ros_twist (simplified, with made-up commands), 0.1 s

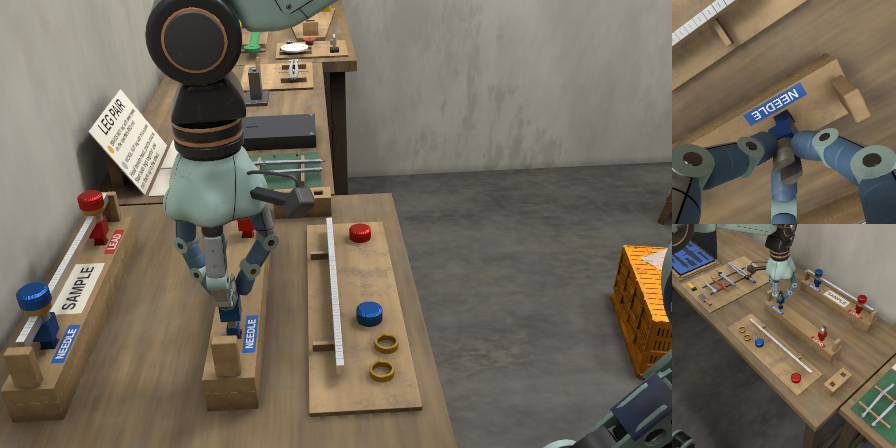R 596 -48 103, 1 0 -100, 96 29 1, 13, tips 0 -13 147, 12 7 147, -13 8 146. Camera 617 491 477, -21 -84 -50, -97 26 -3

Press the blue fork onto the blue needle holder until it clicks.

twist: {linear: {x: 0.000, y: 0.000, z: -0.023}, angular: {x: 0.00, y: 0.00, z: 0.00}}
gripper: {position: 0.000}
thumb: {thumb_x: 0.000, thumb_y: 0.000, thumb_z: 0.000}
index: {index_x: 0.000, index_y: 0.000, index_z: 0.000}
middle: {middle_x: 0.000, middle_y: 0.000, middle_z: 0.000}
